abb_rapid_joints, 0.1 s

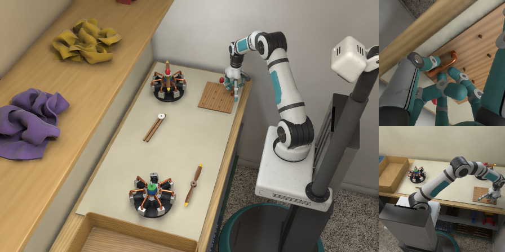R joints 57 49 83 2 50 -59, 394 -506 52, 0 5 -100, 100 1 0, 21, tips 0 -18 147, 112 -36 129, 11 15 147, -11 15 147, 20 7 93. Torso joints 729. Base. Camera 172 1082 1487, 19 -64 -74, -96 -28 0
MoveAbsJ [57.2,49.0,83.5,2.1,50.2,-59.0], vmax, fine, tool0;
g_MoveTo 20.7;
Set_thumb [0.0,-18.1,146.8];
Set_index [111.9,-36.5,129.4];
Set_middle [11.1,15.1,146.7];
Set_ring [-10.5,14.8,146.8];
Set_little [19.9,6.6,93.3];
Set_torso [728.7];
Set_base [0.0,0.0,0.0];

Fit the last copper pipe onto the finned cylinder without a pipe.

g_MoveTo 6.1;
Set_thumb [0.0,-10.1,146.8];
Set_index [111.1,-35.8,129.3];
Set_middle [7.1,9.1,146.7];
Set_ring [-6.5,8.8,146.8];
Set_little [20.0,6.6,94.0];
Set_base [0.0,-0.2,0.0];
